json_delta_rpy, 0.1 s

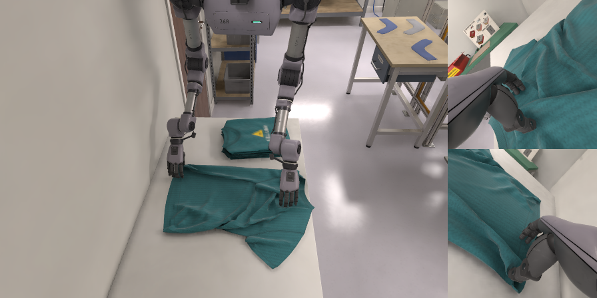R 265 -281 824, 0 0 -100, 99 16 0, 66, tips 15 6 124, 24 87 125, 5 87 125, -14 87 122, -36 87 110. L 343 223 826, 1 0 -100, -100 -5 -1, 65, tips 15 -7 124, 24 -87 125, 5 -87 125, -14 -87 121, -37 -87 110. Base. Camera 1183 217 1868, -71 -21 -67, -23 97 -6

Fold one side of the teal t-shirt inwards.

{"right": {"position": {"x": 0.1, "y": 0.1, "z": 8.8}, "rotation": {"roll": 0.0, "pitch": 0.3, "yaw": 0.0}}, "left": {"position": {"x": 0.0, "y": 0.8, "z": 7.5}, "rotation": {"roll": -0.2, "pitch": 0.1, "yaw": -0.4}}}
